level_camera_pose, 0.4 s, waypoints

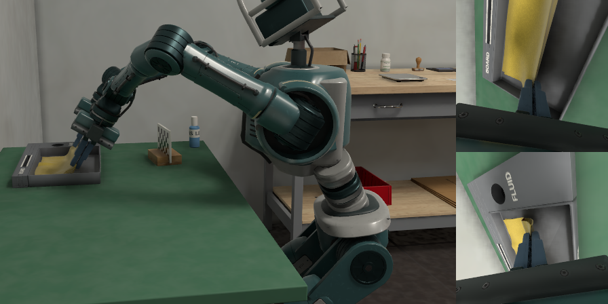R -416 397 1757, -52 85 -10, 84 53 15, 2. L -376 400 1559, -51 85 -9, 84 52 16, 2. Base. Camera 1285, 0 23 97, 100 -1 0
R396599689448585490584553515002 L406600640449585491584552516002 B500500500

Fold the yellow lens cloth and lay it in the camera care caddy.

R402604690448585490584552516004 L411604641449585491584552516000
